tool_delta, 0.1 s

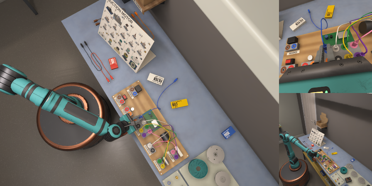R -11 1192 124, 65 63 42, 54 0 -84, 11. Base. Camera 1268, -1 97 23, 100 1 0

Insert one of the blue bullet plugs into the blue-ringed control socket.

R499500502500500500489 B500500500
